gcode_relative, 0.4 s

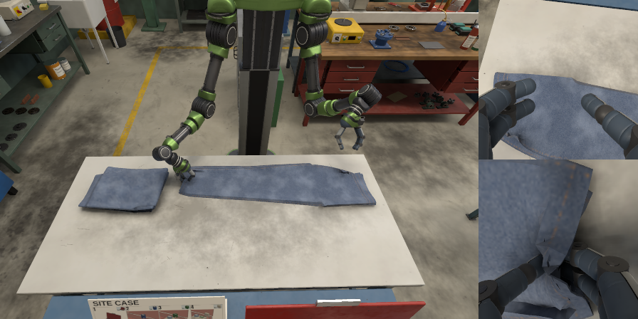R 534 -432 18, 0 5 -100, 0 -100 -5, 0, tips 0 -15 142, 12 1 145, -12 4 146. L 582 352 324, 62 0 -78, 0 -100 0, 46, tips 0 32 145, 12 -30 147, -12 -31 147. Base. Camera 1319 -175 1114, -65 3 -76, 3 100 1

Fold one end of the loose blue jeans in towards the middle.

T1 G91 G1 X0.4 Y0.8 Z9.7 A-0.7 B-1.9 C0.0 S0.0
T1 M100 (thumb) 0.0 -0.1 1.2
T2 G91 G1 X0.0 Y0.0 Z0.0 A0.0 B0.0 C0.0 S46.1
